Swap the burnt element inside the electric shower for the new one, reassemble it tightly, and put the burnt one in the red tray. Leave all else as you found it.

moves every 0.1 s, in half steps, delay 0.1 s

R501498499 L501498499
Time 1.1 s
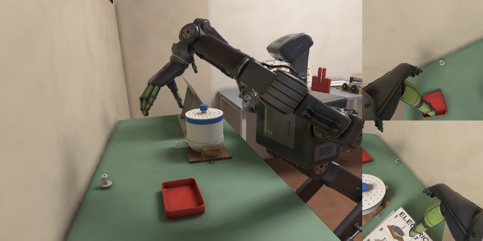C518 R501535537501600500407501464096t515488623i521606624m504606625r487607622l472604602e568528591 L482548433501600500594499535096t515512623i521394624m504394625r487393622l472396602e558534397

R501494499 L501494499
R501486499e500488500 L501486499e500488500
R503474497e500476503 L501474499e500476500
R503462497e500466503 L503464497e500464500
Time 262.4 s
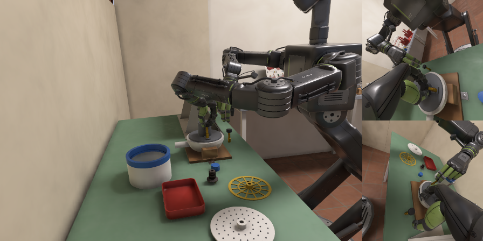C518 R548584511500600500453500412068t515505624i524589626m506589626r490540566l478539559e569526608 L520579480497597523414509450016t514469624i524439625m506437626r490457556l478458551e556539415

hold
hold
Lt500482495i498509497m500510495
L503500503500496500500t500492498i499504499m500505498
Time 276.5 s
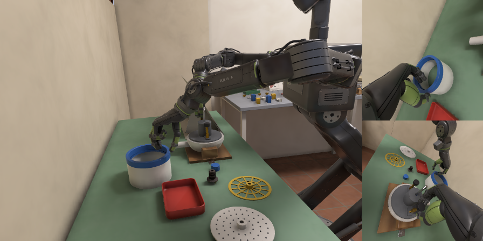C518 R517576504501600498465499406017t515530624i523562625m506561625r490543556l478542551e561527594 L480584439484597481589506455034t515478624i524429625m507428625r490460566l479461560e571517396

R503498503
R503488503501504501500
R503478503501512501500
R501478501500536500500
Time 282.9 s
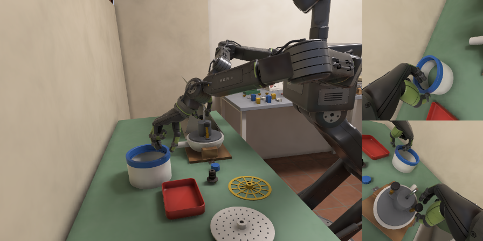C518 R517577505500600501407500464033t515523625i523570625m506570625r490540565l479539559e559516587 L480584439484597481589506455034t515478624i524429625m507428625r490460566l479461560e571517396

hold
R503498500
hold
Rt500502500i500499500m500499500
R501500501501480499500t500506500i500495500m500496500
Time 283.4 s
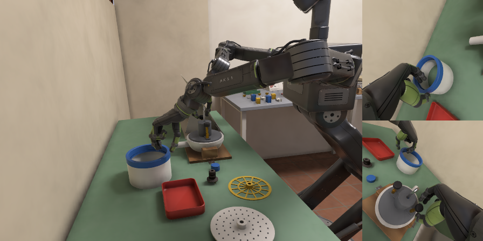C518 R517577504500600500407500463032t515523624i523570625m506570625r490540566l478539559e560517588 L480584439484597481589506455034t515478624i524429625m507428625r490460566l479461560e571517396

R501500501501446499500e511498523
R503500503500426500500t500505500i500495500m500496500
R501500504499428501500t500505500i500495500m500496500
R503502503499436501500t500499500i500495500m500496500
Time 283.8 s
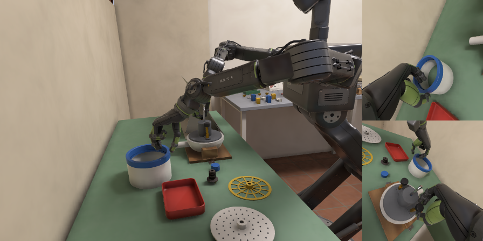C518 R517578504500600501429501429022t515529625i523565625m506566625r490540566l479539559e561519593 L480584439484597481589506455034t515478624i524429625m507428625r490460566l479461560e571517396

R501502501499448501500i500501500m500496500
R501502501500460500500t500503499i500498499m500501500
R504500502500470500500t501512497i499495498m500497498r500500499l500500499e496514496
R504500502500482500500t502520494i499490497m500494497r500500497l500500497
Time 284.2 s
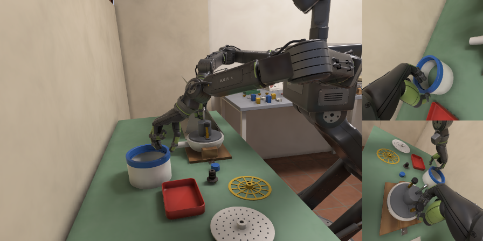C518 R517578504500600500459500409021t515528625i524564625m506564625r490540566l479539559e561524594 L480584439484597481589506455034t515478624i524429625m507428625r490460566l479461560e571517396

R504500502500510500500t502523493i498488497m499490496l501500497
R503498503500536500500r500500497
R501498501500556500500r500500497l501501498
R501500501500568500500l501501498e496494490
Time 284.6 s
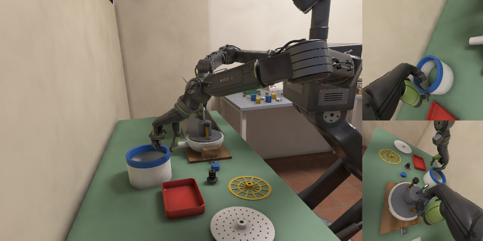C518 R517578504500600500447500415017t514531624i524563625m505563624r490540562l479539556e561519594 L480584439484597481589506455034t515478624i524429625m507428625r490460566l479461560e571517396

R500500503500574500500r500500497l500500498e491518487
R500500503500582500500r500500497l500500498
R501500501500590500500
R501500501500598500500r500501497l500501498
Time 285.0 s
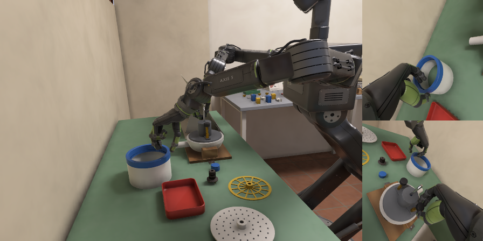C518 R517578504500600500409500459017t514531624i524563626m505562624r490540559l479540553e559520587 L480584439484597481589506455034t515478624i524429625m507428625r490460566l479461560e571517396

R501500501500606500500
R501502504500608500500e477496404
R501502504501606499500m500492497r499501499l500501499
R501502504501608499500e488506402
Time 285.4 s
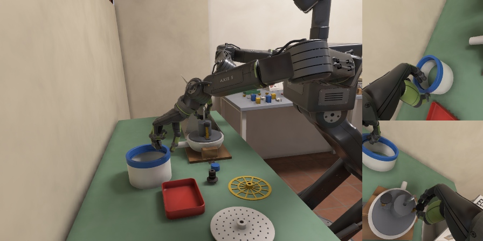C518 R517578504500600499406500535017t514530624i523563625m505562624r490541557l479541552e554520569 L481584439484597481589506455034t515478624i524429625m507428625r490460566l479461560e571517396

R501502504501606499500e495506406
R503502503501572499500t504522492r500502499
hold
R503500506499506499500
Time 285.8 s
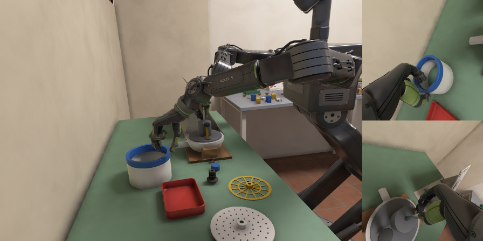C518 R517578504499600500444499583017t513531624i523562625m505562624r490543556l478542551e554521556 L480584439484597481589506455034t515478624i524429625m507428625r490460566l479461560e571517396

hold
R503502503501500499500t504519494i499491497m500494498
R503502503501498499500t501508498i500496499m500498499
R501500504500494497500t500499500i500501500m500501500
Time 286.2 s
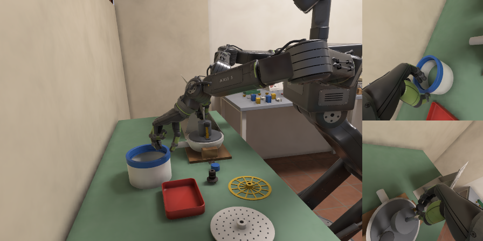C518 R517578504499600501445499583017t514530624i524562625m505562624r490543556l478542551e554521556 L480584439484597481589506455034t515478624i524429625m507428625r490460566l479461560e571517396

R501498504499480499500t500497500i499503500m500503500e502480511
R503496503500460500500t500496500i499505500m500505500e506464527
R503494503500434500500t500494500i500507500m500508501r500498504l501498502
R503494503499412499500t500495500m501506501l501498503
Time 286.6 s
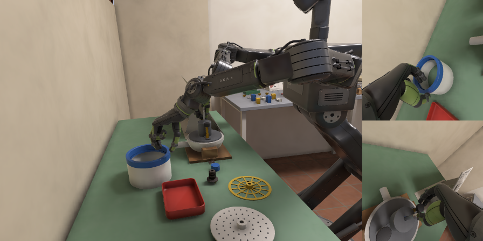C518 R517578504499600501428499569025t514526625i523566625m505565624r490543556l478542551e554516562 L480584439484597481589506455034t515478624i524429625m507428625r490460566l479461560e571517396

R503494503500400500500t501498500r500498507l501498506
R504496502500398500500r500500504
R503496500500398500500r500500504l500499503
R500496500500402500500l500500502
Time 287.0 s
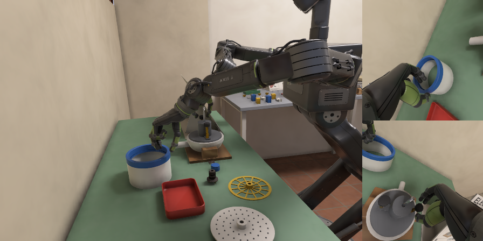C518 R517578504500600501400500502033t515523625i524571625m506570625r490541563l479539557e557517581 L480584439484597481589506455034t515478624i524429625m507428625r490460566l479461560e571517396

R500496500499434501500r500500502l500500502e515510549
R501496501497474500500r500500502
hold
Rr500499501l500500501
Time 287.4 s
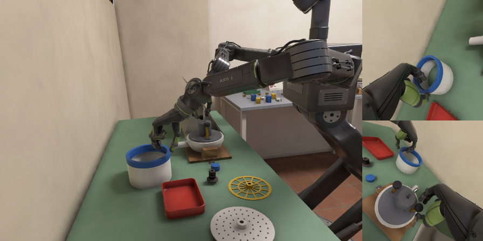C518 R517577504500600500407500463033t515523625i524571625m506570625r490541565l479539559e559518588 L480584439484597481589506455034t515478624i524429625m507428625r490460566l479461560e571517396

hold
hold
R503500503500466500500t500506500i500495500m500495500e507500516
R503502503500430500500
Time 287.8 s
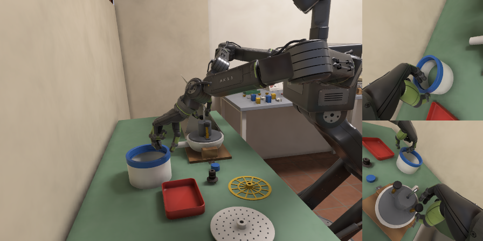C518 R517578504501600501411501454031t515524625i524570625m506569625r490540566l478539560e560518589 L480584439484597481589506455034t515478624i524429625m507428625r490460566l479461560e571517396

R501500504499422501500i500495500m500495500e510514529
R501502501499430501500t500505500i500495500m500495500
R501502501499440501500t500504500i500495500m500495500
R501500501500454500500t500499500i500499500m500497500
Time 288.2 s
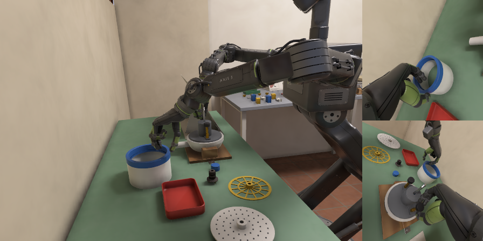C518 R517578504500600500447500415020t515529625i524564626m506563626r490540566l478539560e561522594 L480584439484597481589506455034t515478624i524429625m507428625r490460566l479461560e571517396

R504502502500464500500t500507498i499496499m500497499l501500499
R504502502500474500500t501516495i499492497m500495497r500500497l501500497
R506500503500494500500t502523492i499490497m500492496
R504500502500520500500r500500497
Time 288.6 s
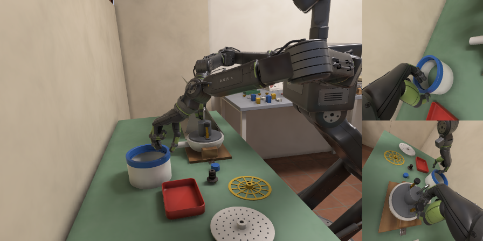C518 R517578504500600500462500408017t515530624i524563625m506562625r490540564l479539557e561525594 L480584439484597481589506455034t515478624i524429625m507428625r490460566l479461560e571517396

R503500503500544500500i498489497m499491496r500500497l501500497
R503498503500562500500m499490496
R501500501500570500500r500500497e495500488
R501500501501580499500r500500497l500500498e487528480
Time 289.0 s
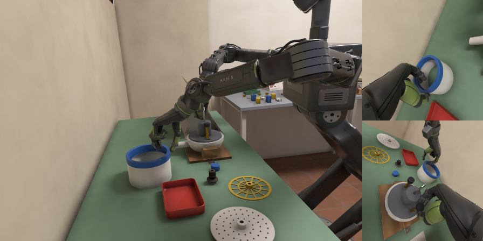C518 R517578504500600500428500431017t514531624i524563626m506562625r490540561l480539555e561521593 L481584439484597481589506455034t515478624i524429625m507428625r490460566l479461560e571517396

R501500501500592500500
R501500501500602500500
R503500503500606500500m500491496r500501498l500501498
R503502503501608499500
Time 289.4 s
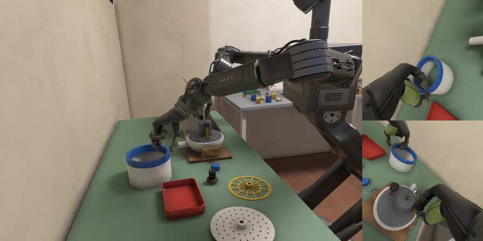C518 R517578504500600499400500498017t515531624i524563626m506562625r490540558l479540553e556523582 L480584439484597481589506455034t515478624i524429625m507428625r490460566l479461560e571517396

R501502501501608499500e480490399
R503502503501608499500r499501499l500501499e485486393
R503502503501608499500
R503502503501588499500e496510419
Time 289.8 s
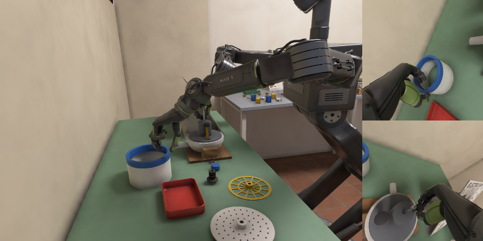C518 R517578504500600500429500571017t514530624i524562625m506561625r490541557l478541551e553522561 L480584439484597481589506455034t515478624i524429625m507428625r490460566l479461560e571517396

R503500503501546499500r500502499l500501500
hold
hold
hold
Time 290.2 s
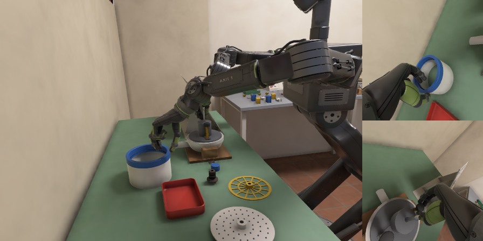C518 R517578504500600500445500583017t514530624i524562625m506561625r490543556l478542551e553522556 L480584439484597481589506455034t515478624i524429625m507428625r490460566l479461560e571517396

R503502503500498500500t502512497i499494498m500495498
R503500503500492500500t500501500i500499500m500499500e501488501
R501498504499476499500t500498500i500502500m500502500e504470513
R501496504500454497500t500496500i500504500m500504500
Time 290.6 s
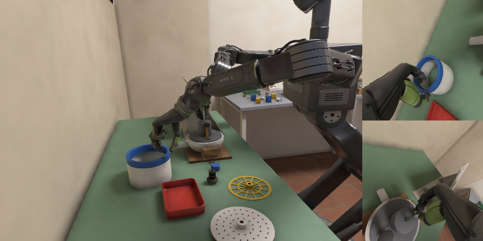C518 R517578504500600500438500579020t515528624i524563626m506562625r490543556l478542551e554519558 L480584439484597481589506455034t515478624i524429625m507428625r490460566l479461560e571517396

R501494501500428500500t500494500i500508500m500508500r500499502l500499501
R501492501500410500500t500495500r500498504l501498503
R503494503500402500500t500497500i500504500r500499503l501498506
R503496503500398500500t501500500r500499506l500500504
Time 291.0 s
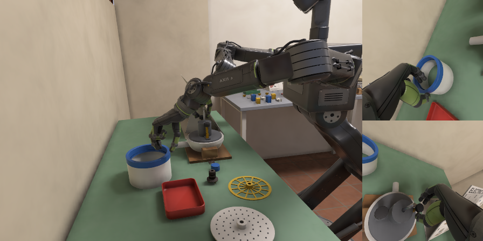C518 R517578504500600501404500527033t515522624i524571626m506570625r490541559l479540554e555517573 L480584439484597481589506455034t515478624i524429625m507428625r490460566l479461560e571517396

R501496501500398500500t500501500l500499503
R500494500499404501500r500500504l500500502
R501496501497440500500r500500502
Rr500500502l500500502e505502514
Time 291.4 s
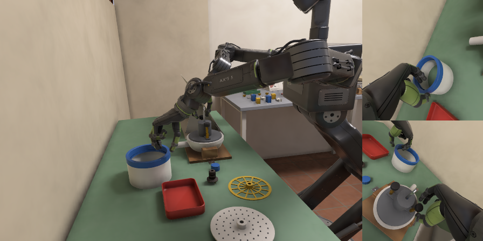C518 R517577505500600501407500464032t515523624i524571626m506570625r490541564l478540558e559520588 L480584439484597481589506455034t515478624i524429625m507428625r490460566l479461560e571517396

hold
R501496499499500501500
Rr500500501l501500501
hold
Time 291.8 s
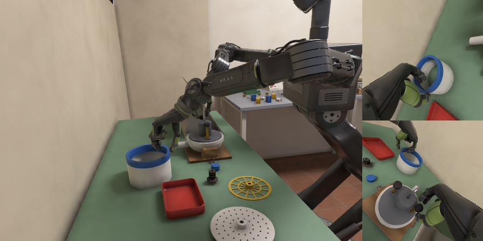C518 R517577504500600500407500463032t515523624i524571626m506570625r490541565l478539559e559519588 L480584439484597481589506455034t515478624i524429625m507428625r490460566l479461560e571517396

R503500503500494500500t500505500i500494500m500496500
R503500503500464500500
R503500503500434500500t500505500i500494500m500496500e512504527
R501502504500424500500t500505500i500494500m500496500
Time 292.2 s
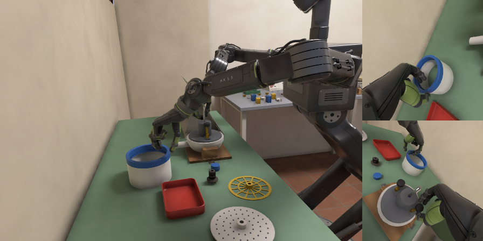C518 R517578504500600501420501440023t515528624i524565626m506566625r490541566l479539560e561520592 L480584439484597481589506455034t515478624i524429625m507428625r490460566l479461560e571517396

R500502503500430500500i500494500m500496500
R501502501500442500500t500499500i500499500m500496501
R504502502500454500500m500496500
R504502502500464500500t500506498i499494498m500499499e499520501
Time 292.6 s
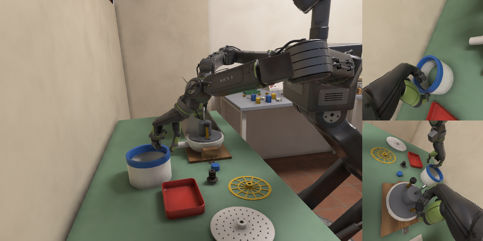C518 R517578504500600501454500411021t515527625i524564626m506562626r490541566l479539560e561525594 L480584439484597481589506455034t515478624i524429625m507428625r490460566l479461560e571517396

R506502503500476500500t501515496i499490497m500497497r500500498l500500498
R506502503500496500500t502522493i498486496m500494496r500500497
R503502503500522500500t502523493i498486496m500492497l501500497
R503500503500546500500t503522493r500500497e504470502
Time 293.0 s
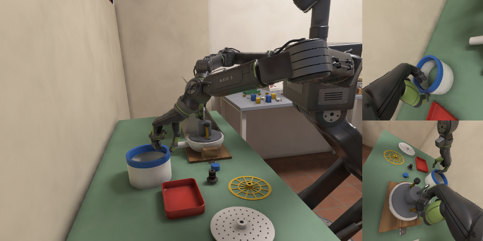C518 R517578504500600500456500410017t514530624i524562626m506562624r490541564l479539557e561525594 L480584439484597481589506455034t515478624i524429625m507428625r490460566l479461560e571517396

R503500503500564500500r500500497l501501498e500478494
R500500503500572500500t506521493m499491496l500500498
R500502503500580500500m499490496r500500497l500500498
R501502501500590500500
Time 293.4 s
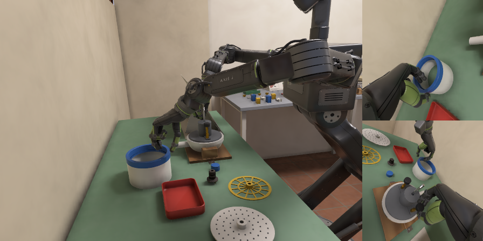C518 R517578504500600500417500444016t513531624i525562626m506562624r490541561l479540555e560520591 L481584439484597481589506455034t515478624i524429625m507428625r490460566l479461560e571517396

R501502501500594500500t506522493r500501497l500501498
R503502503501600499500
R503502503501606499500
R501502501500610500500m500492497r499501498l500501498e478500400
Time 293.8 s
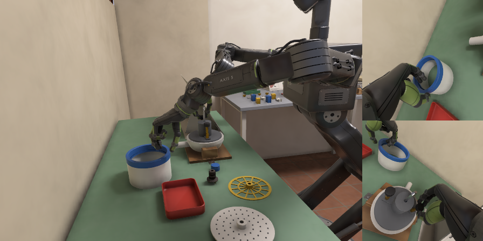C518 R517578504501600500401501515016t514530624i525562626m506561624r490541558l479541553e556519577 L480584439484597481589506455034t515478624i524429625m507428625r490460566l479461560e571517396

R503502503501610501500
R503502503503608500500
R501502501501590499500
R503502503501550499500
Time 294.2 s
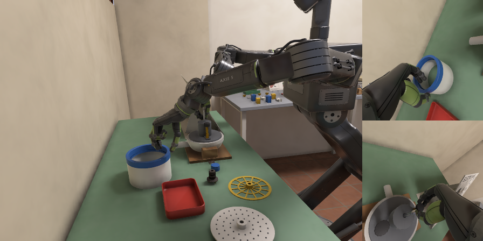C518 R517578504500600500439500579016t513530624i525561626m506561624r490542556l478542551e553522558 L480584439484597481589506455034t515478624i524429625m507428625r490460566l479461560e571517396

R503502503500516500500t507523493r500501499
hold
hold
R501502501500498500500t504514496i498492497m500496498
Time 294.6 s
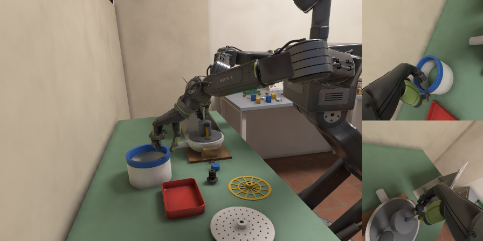C518 R517578504500600500445500583017t514530625i525562626m506561624r490543556l478542551e553523556 L480584439484597481589506455034t515478624i524429625m507428625r490460566l479461560e571517396

R501502501500492500500t500502500i500498500m500499500e501490501
R500500503500476500500t499498500i500502500m500502500e502478511
R500496503500456500500t499496500i500504500m500504500
R501494501500430500500t500493499i500510499m500509500r500499502l500499501 L501496501
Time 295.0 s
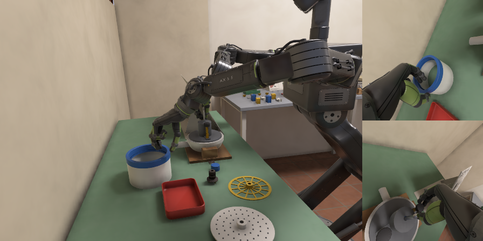C518 R517578504500600500431500572022t514527625i525564626m506563625r490543556l478542551e554519560 L480584439484597481589506455034t515478624i524429625m507428625r490460566l479461560e571517396

R503494503500408500500i499508499m500509500r500497503
R504494504500400500500t501497500i499505500m500505501r500498506l501498505
R503496503500398500500t501500500i499500500r500499504l501499503
R501496501500400500500r500500503l501498504
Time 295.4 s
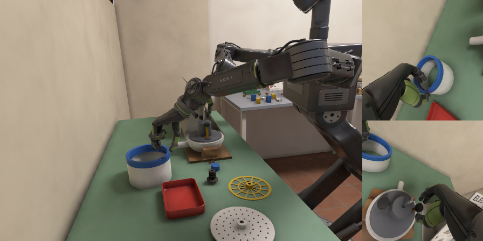C518 R517578505500600501400500508034t514522624i524571626m506571625r490540561l479540555e556519578 L480584439484597481589506455034t515478624i524429625m507428625r490460566l479461560e571517396

R500496500499406501500m500499500r500500502l501499503e521512573
R500494500499442501500r500500502
R501496501499480501500r500500502l500500502
R503498500497496500500r500500502
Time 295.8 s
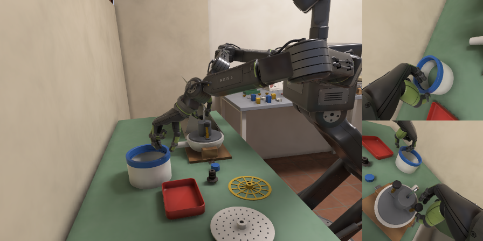C518 R517577504500600501407500463033t515523624i524570625m506570625r490540563l479538558e559520588 L480584439484597481589506455034t515478624i524429625m507428625r490460566l479461560e571517396

R503498500r500500502l500500501
Rr500500502l500500501
R501498501500496500500t500505500i500495500m500495500
R503500503500466500500
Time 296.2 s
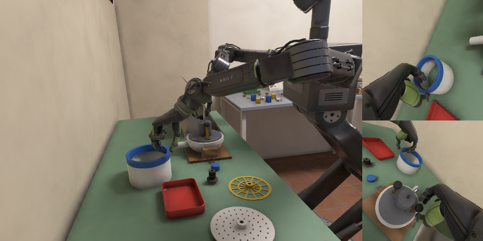C518 R517577504500600500408500462031t515524624i524569625m506569625r490540566l478538559e559520588 L480584439484597481589506455034t515478624i524429625m507428625r490460566l479461560e571517396

R503502503500432500500i500495500m500495500e514502533
R501502504500422500500t500504500i500495500m500495500
R500498503499430501500t500504500i500495500m500495500
R501500501499442501500t500504500i500499500m500495500
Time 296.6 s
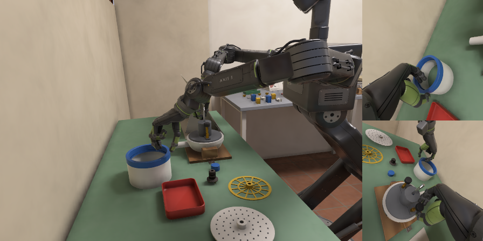C518 R517578504500600500439500421020t515529624i524564626m506563626r490540566l478538559e561523594 L480584439484597481589506455034t515478624i524429625m507428625r490460566l479461560e571517396

R504502502500454500500t500503499i499497499m500498499
R504502502500466500500t501511497i499493498m500496498r500500498l501501499
R504502502500476500500t501519494i498489497m499492496r500500497l501501497
R504502502500496500500t502521493i499488496m499491496
